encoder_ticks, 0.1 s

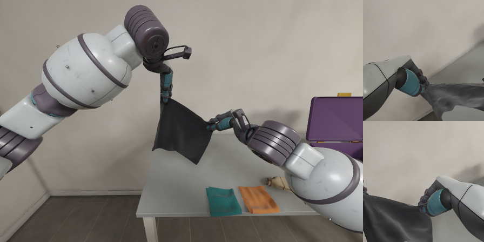R joints 76 49 -36 134 22 -71 108, 726 -122 1148, 57 64 -51, 81 -52 25, 0, tips 21 53 153, 32 64 155, 6 61 155. L joints 118 32 -55 108 50 -103 55, 769 64 1260, 22 3 -98, -98 4 -21, 0, tips 20 -50 154, 33 -63 155, 6 -62 155. Torso joints 404. Base. Head 0 24. Camera 239 0 1389, 91 0 -41, 0 -100 0
2907,2611,1636,3576,2293,1236,3281,0,21,53,153,32,64,155,6,61,155,3389,2408,1418,3277,2615,876,2674,0,20,-50,154,33,-63,155,6,-62,155,404,0,0,2048,2048,2322

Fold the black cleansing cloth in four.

2970,2624,1620,3566,2401,1213,3196,0,24,79,142,28,47,147,7,53,150,3362,2438,1444,3312,2639,879,2693,0,24,-78,142,28,-44,147,7,-53,150,404,0,0,2048,2048,2322
